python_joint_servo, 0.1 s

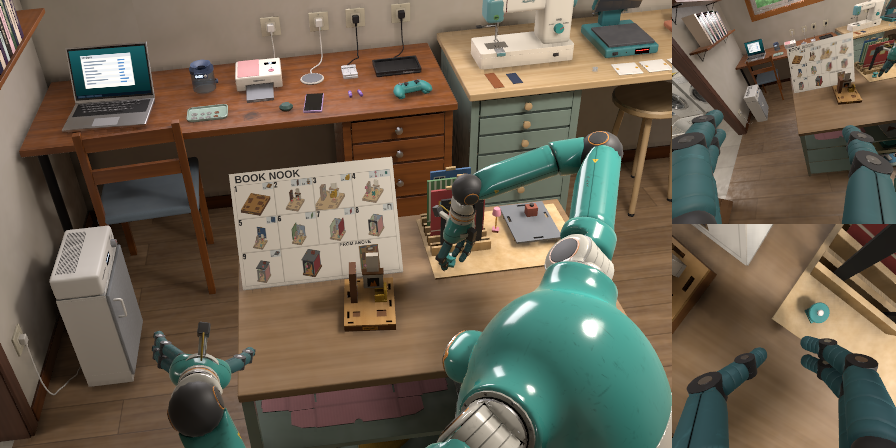R joints 66 103 -64 124 -92 68 -36, 386 -404 938, 17 -5 -98, -22 -98 2, 37, tips 0 -28 145, 12 26 147, -12 26 147. L joints 38 78 27 99 -68 82 -124, 463 361 1271, 62 -66 -42, -78 -56 -26, 126, tips 0 75 145, 12 -74 147, -12 -74 147. Torso joints 470. Base. Camera -247 941 2152, 47 -65 -59, -83 -55 -7
right.servo_j([1.157, 1.801, -1.110, 2.161, -1.613, 1.188, -0.627])
right.gripper.move(0.037)
right.move_thumb(0.000, -0.028, 0.145)
right.move_index(0.012, 0.026, 0.147)
right.move_middle(-0.012, 0.026, 0.147)
left.servo_j([0.662, 1.356, 0.473, 1.734, -1.194, 1.425, -2.160])
left.gripper.move(0.126)
left.move_thumb(0.000, 0.075, 0.145)
left.move_index(0.012, -0.074, 0.147)
left.move_middle(-0.012, -0.074, 0.147)
torso.move(0.470)
base.move(0.000, 0.000, 0.000)

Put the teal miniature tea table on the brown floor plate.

right.servo_j([1.144, 1.820, -1.105, 1.991, -1.489, 1.180, -0.969])
right.move_middle(-0.012, 0.027, 0.147)
left.servo_j([0.662, 1.357, 0.472, 1.734, -1.194, 1.425, -2.160])
